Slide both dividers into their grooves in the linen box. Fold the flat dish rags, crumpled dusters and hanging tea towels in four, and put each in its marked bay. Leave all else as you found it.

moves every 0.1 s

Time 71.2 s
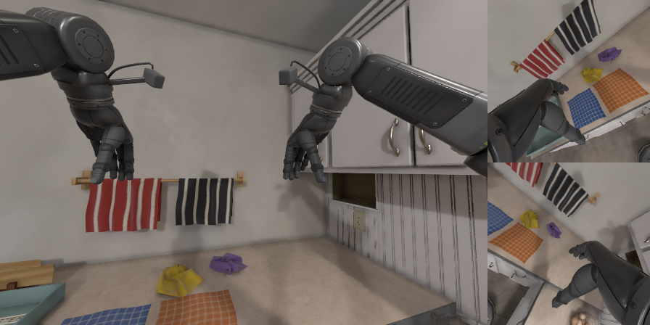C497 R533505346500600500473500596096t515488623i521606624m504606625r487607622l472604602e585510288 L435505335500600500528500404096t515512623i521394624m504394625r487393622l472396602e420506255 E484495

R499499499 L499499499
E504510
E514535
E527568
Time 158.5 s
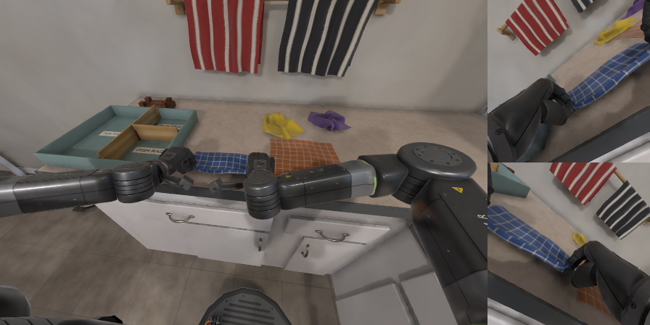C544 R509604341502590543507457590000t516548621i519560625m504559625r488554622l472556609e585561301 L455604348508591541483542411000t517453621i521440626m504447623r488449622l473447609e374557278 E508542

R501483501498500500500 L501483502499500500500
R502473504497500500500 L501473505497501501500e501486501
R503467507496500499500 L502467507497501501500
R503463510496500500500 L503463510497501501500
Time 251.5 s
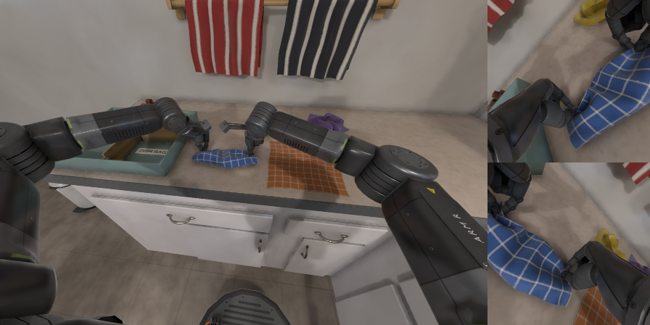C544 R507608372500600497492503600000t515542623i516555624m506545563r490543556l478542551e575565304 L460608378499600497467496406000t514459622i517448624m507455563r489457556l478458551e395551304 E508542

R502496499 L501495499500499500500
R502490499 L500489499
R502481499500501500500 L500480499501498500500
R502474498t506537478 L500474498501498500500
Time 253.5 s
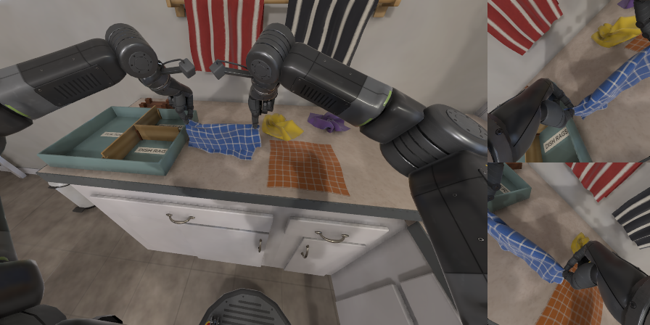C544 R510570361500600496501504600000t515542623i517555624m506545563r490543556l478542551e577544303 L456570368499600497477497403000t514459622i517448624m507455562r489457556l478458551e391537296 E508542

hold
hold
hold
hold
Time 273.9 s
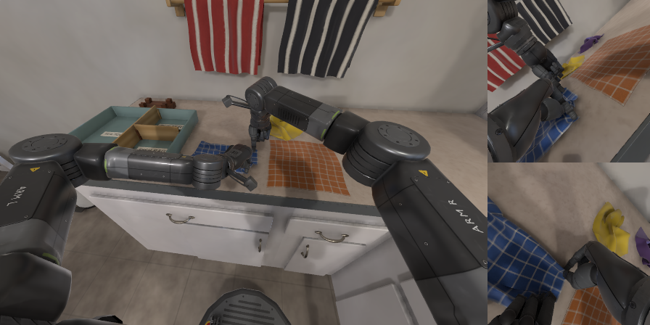C544 R510602371494594466514534593000t515543623i517555624m506545563r490543556l478542551e563553306 L504607353520591537456542421000t508439618i521473614m506448571r490457556l478458551e405561310 E508542

L505499504
L503499502i504515487
hold
hold
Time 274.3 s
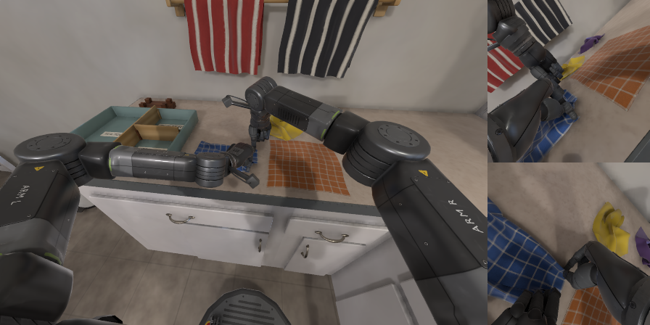C544 R510602371494594466514534593000t515543623i517555624m506545563r490543556l478542551e563553306 L505607354520591537456542421000t509438617i522474613m506448571r490457556l478458551e406561311 E508542

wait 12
L501497499t510475483i503513488m500502498
Rt504525486i505473485m500500502r500499502l500499501 L501496499t509486492i501503497m500503499r500501502l500501501
Rt501503498i501494497m500497504r500498507l501498506 L501495499t505509503i496481509m500504500r500501503l501503503
Rt500486502i498510501m500499509r500498506l501498505 L501495499t502527507i495470512m500505501r500502508l501502505
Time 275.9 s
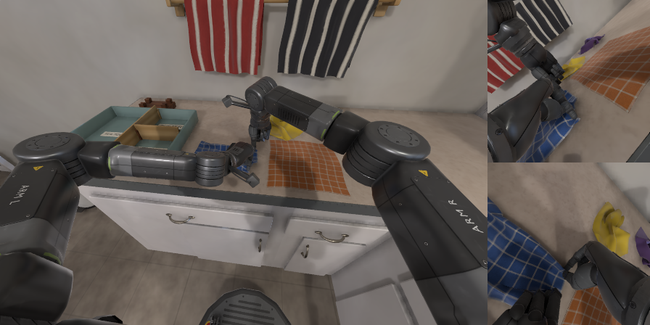C544 R510602371494594466514534593000t515541623i517555624m506543566r490541560l478540554e563553306 L505606354520591537456542421000t509440618i521471614m506449572r490458558l478460553e406561311 E508542

Rt500484502i498513501m500500508l501499507 L501495499t503524506i494467512m501507502r500501505l500501504e499495500
R501498499t500489502i498508502m500501506r500500502 L501495498t502518506i496477510m500504503l500501503e499495500
R501495500502500500500t500493501i499506501r500500502 L500496497t503516504i496479508m500504501r500500502l500500502e500495500
R501493501503500499500t500498500i500501500m500500502r500500502 L500496495t509524506i495473508m500502501
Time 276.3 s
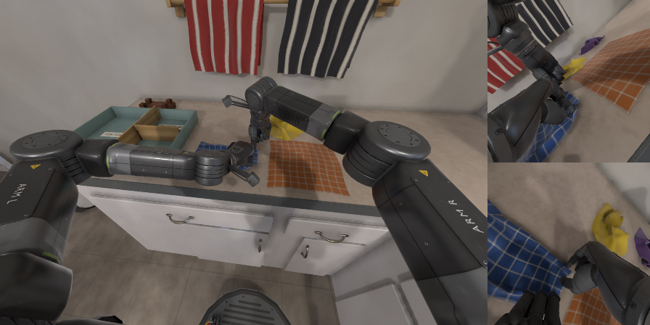C544 R510602372494594467514533593012t515528625i515566626m507543573r490541564l479539559e563553306 L505605354520591537456542421000t507449619i518457621m506456574r490459563l478461557e406560311 E508542

R501490501503500499500t500495500i500504500r500500502 L500493495499500501500t513527506i496472506r500500502l501500502
R501490500503500499500t500499500i500500499r500500502 L500489495498500501500t515529507i495470507r500500502l500500502
R501490499504500500500t500496500i500504500 L499487495498500501500t517534507i494463507
R501490499504500500500t500499500i500502500 L498487495498500501500t520536507i494461506r500501501l500500501
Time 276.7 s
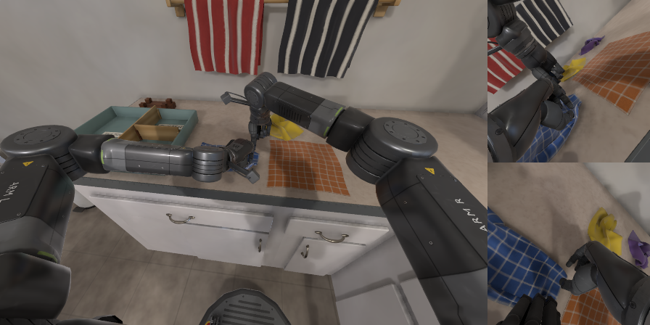C544 R510599372495596472515529595017t515525625i515568625m507544575r490540566l479539559e564551305 L505601352519592535456540420013t517472624i514432627m506456575r490459565l478461559e406557311 E508542

R501489499504500500500t500496500i500505500 L498486495497500501500t517530503i496468501
R501488498504500499500t500498500i500502500 L496485495497500502500t497499500i501504499
R503488497505500499500t500497500i500503500 L491484496497499502500t491490499i502513499
R504487496505499499500 L484483496496498502500t491486499i502500500m500500499
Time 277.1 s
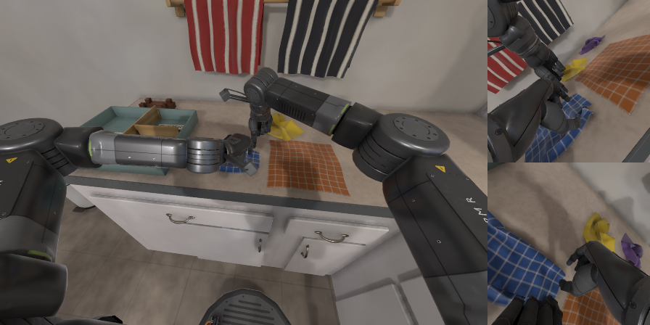C544 R511595372497597477515523596021t515522624i515572625m507544575r490540566l479539559e567549305 L502596351517593531456536418023t518479625i515427626m506457575r490460566l478461559e404553310 E508542

R506487495505498500500t501497500i500503500 L475483496495497503500t497479495i502512497m500500497r500499498l500500498
R508485494505498500500 L469482496495497503500t498500500i500503500m500500499r500500501l501500500e476483482
R509485493505497499500t500497500i500502500 L463482498494496503500i500505500m500500501r500500501
R510485492506497499500i500502500 L461482499494496503500t499512502i500496501l500500501
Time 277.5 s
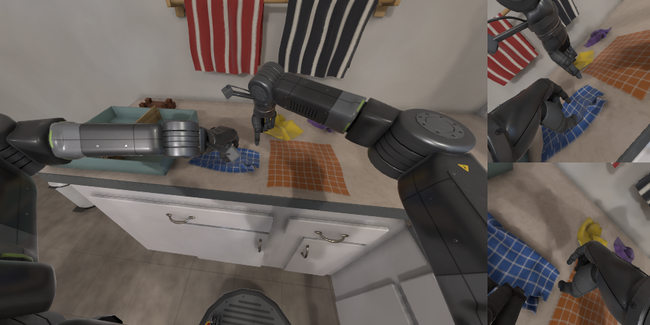C544 R514589371498599484512516598025t515519624i515575625m507544575r490540566l479539559e572547304 L489590350513596525459528413017t515475624i515429626m506457574r490460566l479461559e396547303 E508542

R510485492506496499500t500498500i500502500 L459483500493495503500t500509501i500495500
R510485491505496500500t500498500i500502500 L460484501493495504500t500503500i500499500
R509485490505496500500t500498500i500502500 L460485503493495504500t500505500i500496500
R509485487505497500500t500498500i500502500 L463486504492496504500t500501500i500499500e483493480
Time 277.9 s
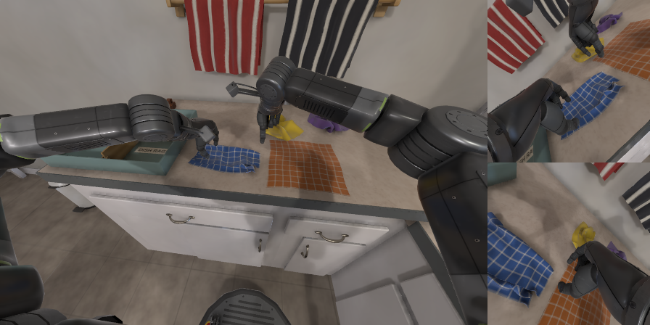C544 R517584368499600491507509599029t515517624i515577625m507544575r490540566l479539559e580545302 L473584351507598517463518409026t515481625i515425626m506456574r490460566l478461559e387545294 E508542

R508485481505496500500e520490492 L463487506492496503500t500504500i500496500e486495482
R507485475504496500500t500498500i500502500 L464488507492496503500t500501500i500499500e489496485
R506486471504496500500 L466490508492495503500t500503500i500497500
R506487470503496500500 L468491509492496503500
